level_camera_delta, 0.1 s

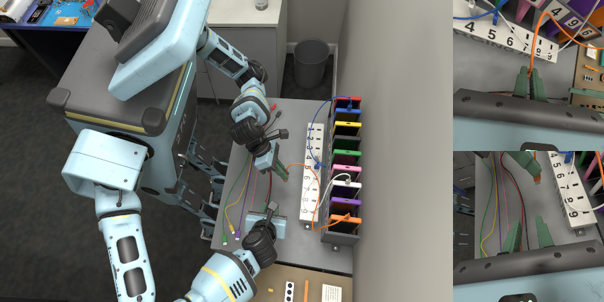R -10 917 290, 16 68 71, 98 -1 -20, 26. L 43 918 400, 52 77 -37, -19 -32 -93, 6. Base. Camera 1025, -14 87 48, 99 16 0

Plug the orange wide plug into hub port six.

R477505478482500504500 L508502510516500497494 B500500500
